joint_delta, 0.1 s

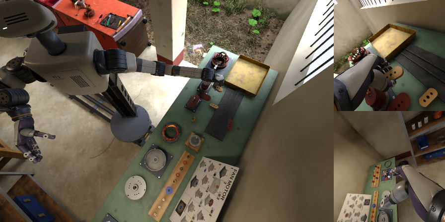R joints 94 41 -70 144 -128 98 -7, 454 -52 496, 53 73 -43, 66 -67 -33, 96, tips 15 -12 123, 21 106 124, 4 106 125, -13 107 122, -28 104 102. L joints -29 29 76 79 10 -70 64, 27 824 101, 18 11 -98, 58 -81 2, 29, tips 16 -25 124, 21 -69 125, 4 -69 125, -13 -68 122, -28 -66 109. Torso joints 813. Base. Camera 590 453 1082, -39 -1 -92, 8 100 -5

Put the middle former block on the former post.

L457468506576577505410485t501481495i500511497m500504499r500503499l500500500 B500500500
